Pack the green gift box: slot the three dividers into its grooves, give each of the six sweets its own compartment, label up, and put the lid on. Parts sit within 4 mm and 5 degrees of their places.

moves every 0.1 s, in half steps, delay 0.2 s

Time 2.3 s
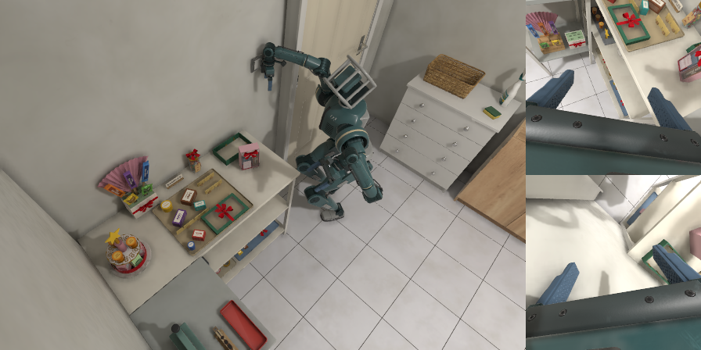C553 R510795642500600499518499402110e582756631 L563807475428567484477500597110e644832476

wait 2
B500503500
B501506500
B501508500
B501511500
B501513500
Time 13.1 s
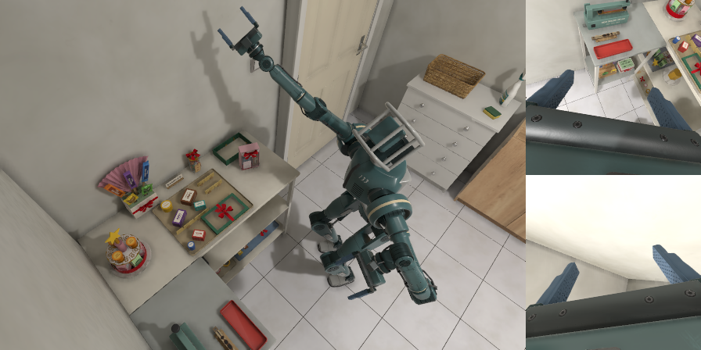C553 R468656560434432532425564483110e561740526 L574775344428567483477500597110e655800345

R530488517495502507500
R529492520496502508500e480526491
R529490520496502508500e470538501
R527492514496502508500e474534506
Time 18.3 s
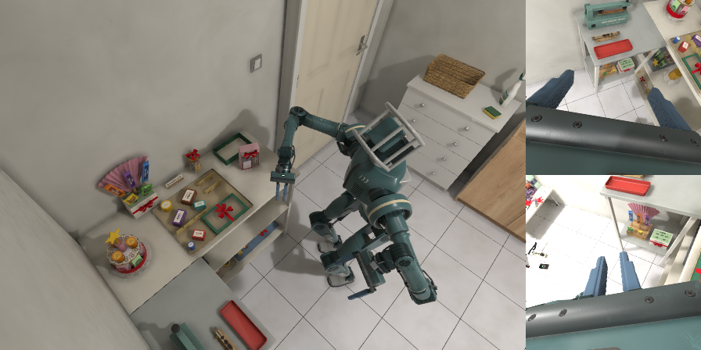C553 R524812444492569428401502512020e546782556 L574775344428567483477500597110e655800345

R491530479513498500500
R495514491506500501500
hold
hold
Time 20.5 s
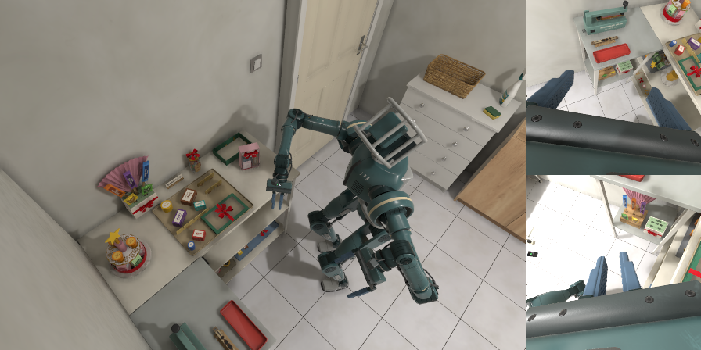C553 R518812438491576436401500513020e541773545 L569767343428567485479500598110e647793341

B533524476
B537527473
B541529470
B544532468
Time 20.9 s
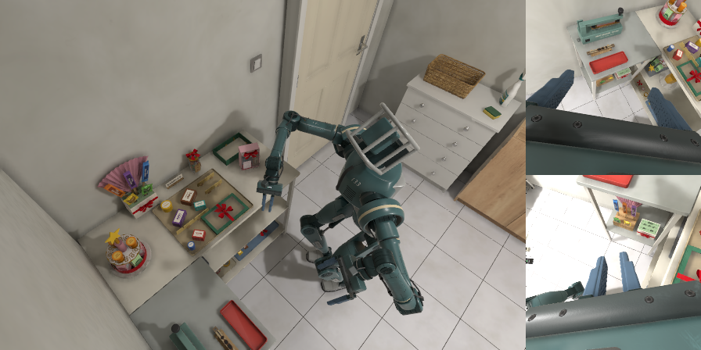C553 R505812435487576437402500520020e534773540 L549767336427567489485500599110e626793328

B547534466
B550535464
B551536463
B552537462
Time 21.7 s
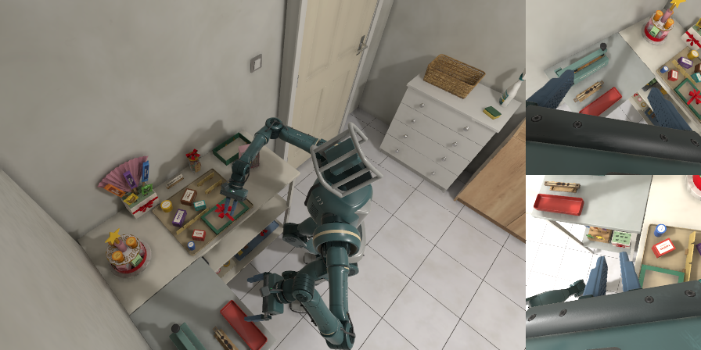C553 R460812430474576441408500540020e511773527 L484767325426567505506500600110e556792301

B548534465
B545533467
B542531469
B539528472
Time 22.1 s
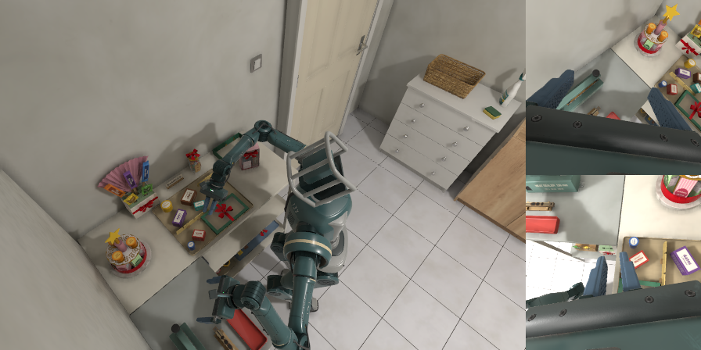C553 R438812432468576444413500549020e498773522 L449768325427568513517500599110e519792293

B535524475
B530521478
B524518482
B519515486
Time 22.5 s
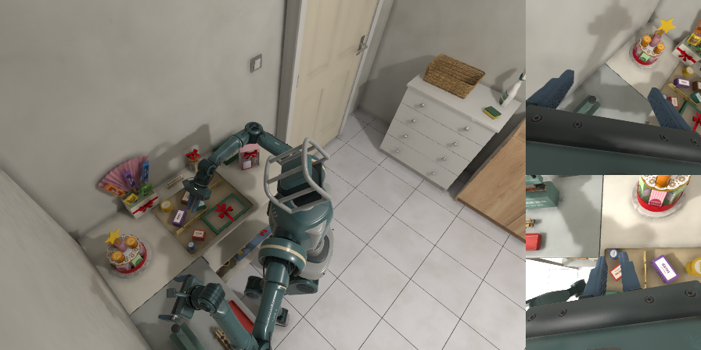C553 R419812435464576447418500557020e489773520 L421768327429568519525500597110e492792290

B514511490
B509506493
hold
hold
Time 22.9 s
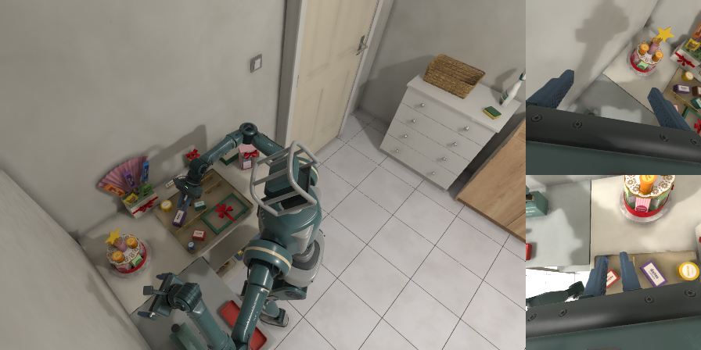C553 R412812436462576448420500559020e485773519 L410768328429568521528500596110e481792289

hold
hold
hold
hold
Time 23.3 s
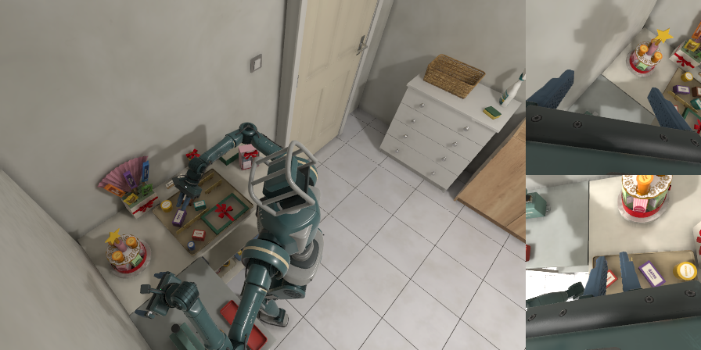C553 R412812437462576448420500559020e485773519 L411767329429567521529500596110e481793289

hold
R502514506
R506530516
R510552528500502500500
R511568535500506500500
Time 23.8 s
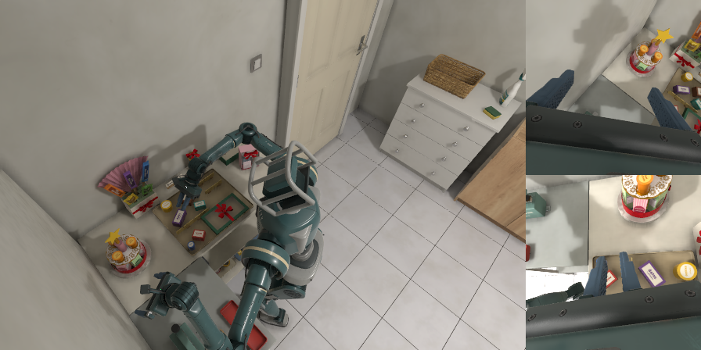C553 R413815438462576448420500560020e486775521 L411768329429567521529500596110e480793289

R514586543498508501500
R517596548498510501500
R518600553502510499500
R518598553505510496500
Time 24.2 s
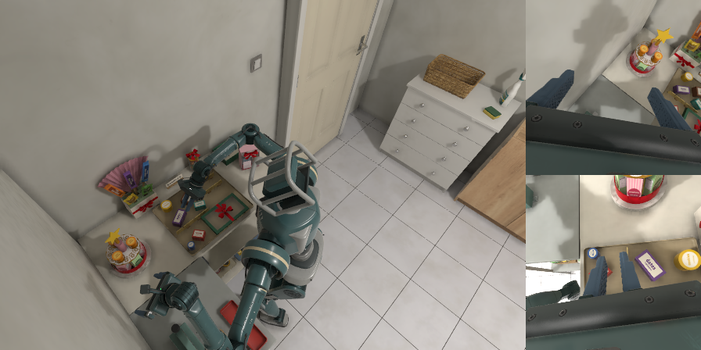C553 R416832447458576450423500564020e491783527 L411768329429567521529500596110e480793289

R518592550508510494500e521526516
R517580543508510494500e512516508
R511560529506508495500
R507542521
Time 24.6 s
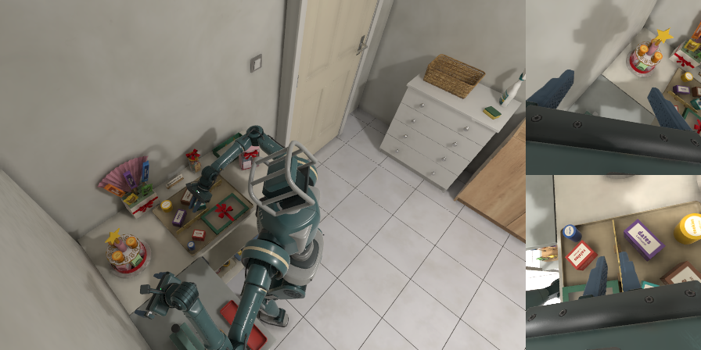C553 R419849456458579456427500569020e496789531 L411767329429567521529500596110e480793289

R502520509502502499500
hold
R500500500
hold
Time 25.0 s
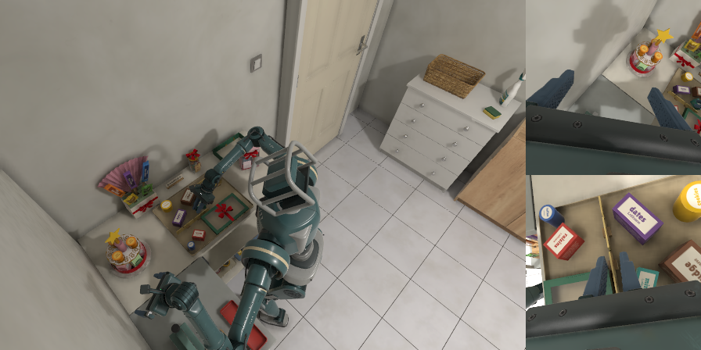C553 R420857460458581458430500571020e496791531 L411767329429567521529500596110e480793289

R499500498
R500506490499500498500
R499514483
R497526484
R498534488502500499500
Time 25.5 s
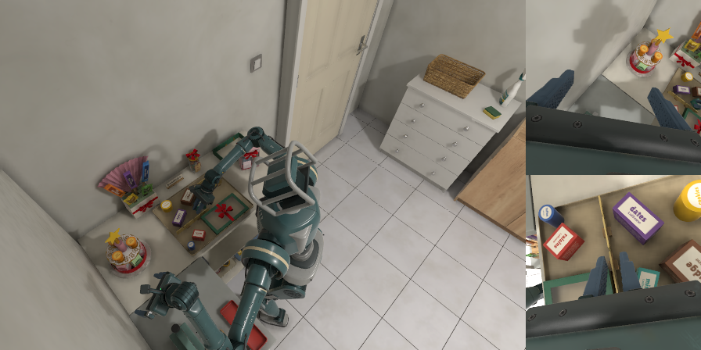C553 R420858458459581458429501571020e495792530 L411767329429567521529500596110e480793289

R501534494
R499528498
R500526500
R500524500
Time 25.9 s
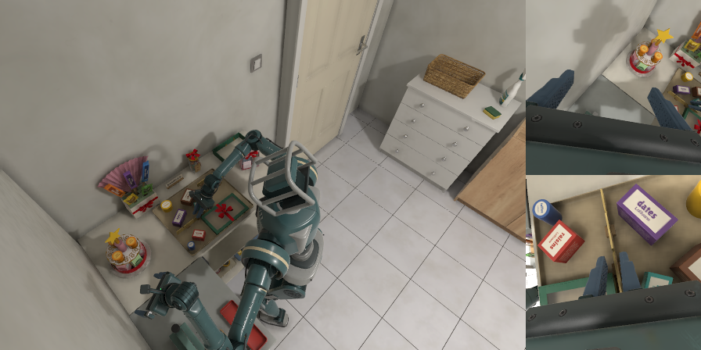C553 R420864457459581459430500571020e494796528 L411768329429567521529500596110e480793289

R500514500
hold
hold
R500500500500500500480
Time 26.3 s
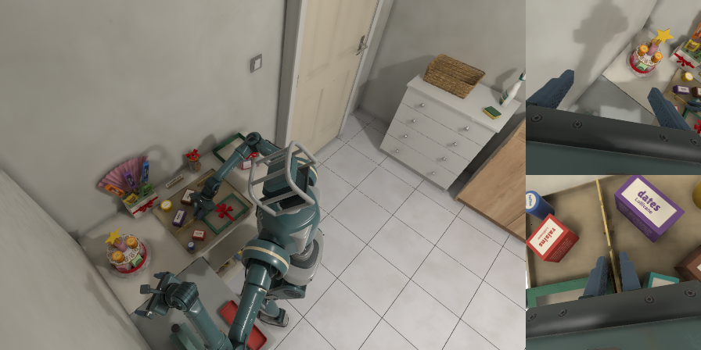C553 R420868457459581459429500571020e494797528 L411767329429567521529500596110e480793289

hold
hold
hold
hold
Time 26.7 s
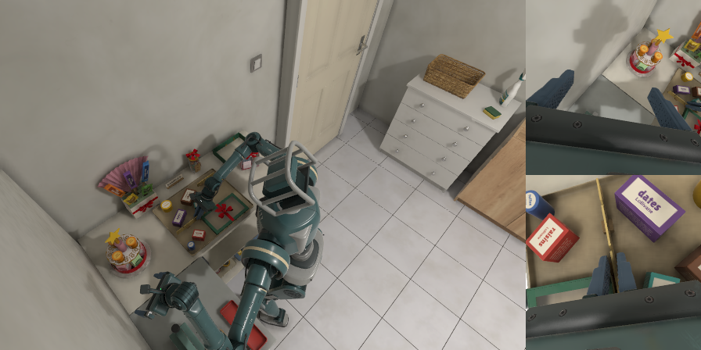C553 R420868457459581459429500571003e494797528 L411767329429567521529500596110e480793289

hold
R500484500
R501468502
R503458503500504500500
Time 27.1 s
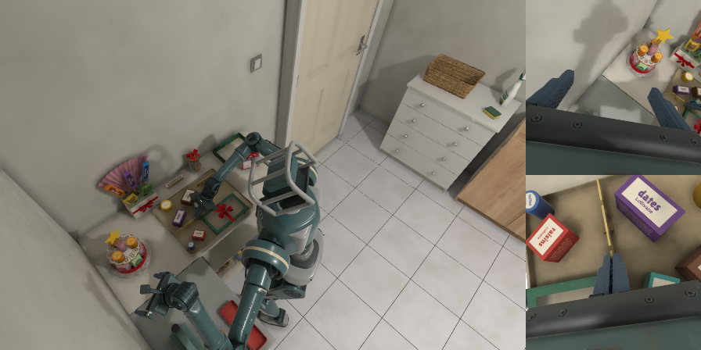C553 R420867456459581459429500571002e494797528 L411768329429567521529500596110e480793289

R506458508500510500500
R515464518499520498500
R523472528499530498500e528482524
R529478535500536500500e530484524
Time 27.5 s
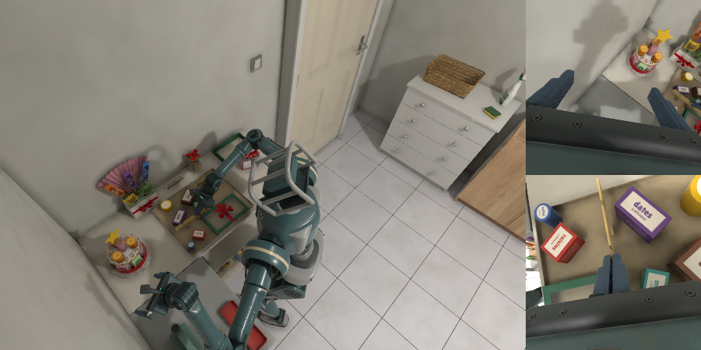C553 R422859458456581462435501576002e496793531 L411768329429567521529500596110e480793289

R532482541500538500500
R531484544502540499500
R531484544500542497500
R530486545500542497500
